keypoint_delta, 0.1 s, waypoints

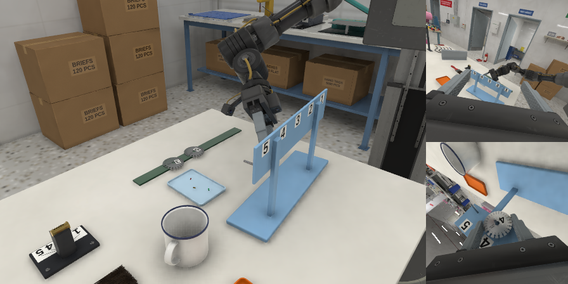R 110 344 594, 11 57 -82, 41 72 56, 59. L 506 61 539, -97 7 24, 24 -7 97, 110. Camera 496, -1 49 87, 100 2 0

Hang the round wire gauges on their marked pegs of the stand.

R500500500493488492506510509 L500500500
